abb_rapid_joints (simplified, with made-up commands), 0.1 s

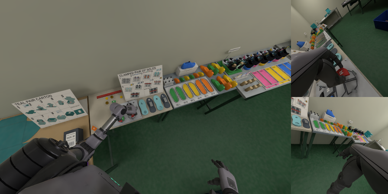R joints -51 58 134 2 -45 57, 296 -373 251, 0 0 -100, 100 0 0, 96, tips 15 -12 123, 26 105 124, 5 106 125, -16 106 122, -40 102 103. L joints -12 13 99 41 -61 -54, 364 264 69, 0 1 -100, -68 73 0, 12, tips 15 -27 124, 22 -64 125, 5 -43 68, -11 -41 61, -27 -38 55. Torso joints 657. Base. Head 32 64. Camera 213 33 949, 37 23 -90, 53 -85 0
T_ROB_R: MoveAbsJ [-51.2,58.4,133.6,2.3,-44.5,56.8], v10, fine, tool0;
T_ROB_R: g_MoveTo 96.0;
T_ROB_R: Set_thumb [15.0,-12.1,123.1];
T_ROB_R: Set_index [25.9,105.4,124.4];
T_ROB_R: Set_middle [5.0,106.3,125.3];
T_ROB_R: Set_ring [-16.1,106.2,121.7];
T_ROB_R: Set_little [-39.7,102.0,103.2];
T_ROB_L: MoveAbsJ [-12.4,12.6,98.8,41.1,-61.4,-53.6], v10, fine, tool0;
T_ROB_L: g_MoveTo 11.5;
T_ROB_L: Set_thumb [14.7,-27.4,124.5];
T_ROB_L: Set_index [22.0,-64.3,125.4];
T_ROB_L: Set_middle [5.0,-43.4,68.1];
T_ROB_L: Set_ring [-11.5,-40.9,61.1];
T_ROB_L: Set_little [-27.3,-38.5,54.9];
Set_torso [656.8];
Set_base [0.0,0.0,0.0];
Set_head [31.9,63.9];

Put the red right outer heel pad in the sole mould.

T_ROB_R: MoveAbsJ [-51.1,58.3,133.6,2.3,-44.6,56.6], v10, fine, tool0;
T_ROB_L: MoveAbsJ [-12.0,12.0,95.7,41.5,-58.7,-54.7], v150, fine, tool0;
T_ROB_L: g_MoveTo 0.0;
T_ROB_L: Set_thumb [15.9,-34.1,123.1];
T_ROB_L: Set_index [22.0,-58.6,123.9];
T_ROB_L: Set_middle [5.0,-43.5,68.4];
T_ROB_L: Set_ring [-11.4,-41.0,61.1];
T_ROB_L: Set_little [-27.1,-38.1,55.2];
Set_base [-0.1,0.1,0.0];
